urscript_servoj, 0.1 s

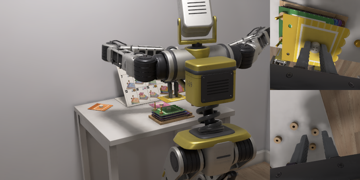R joints 106 56 -124 113 -90 67 -126, 400 -255 45, 0 0 -100, 1 -100 0, 29. L joints 96 16 -95 122 -87 84 -68, 285 4 115, 0 0 -100, 13 -99 0, 20. Torso joints 331. Base. Camera -1269 672 653, 92 -28 -29, -31 -95 -5
servoj([1.8508, 0.9704, -2.1651, 1.9652, -1.5622, 1.1780, -2.2030]) # right
rq_move(188) # right
servoj([1.6683, 0.2849, -1.6562, 2.1237, -1.5186, 1.4709, -1.1839]) # left
rq_move(208) # left
set_torso([0.331])
set_base([0.000, 0.000, 0.0000])

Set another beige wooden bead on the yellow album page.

servoj([1.6634, 0.3360, -1.6647, 2.1616, -1.5304, 1.4679, -1.1968]) # left
rq_move(254) # left
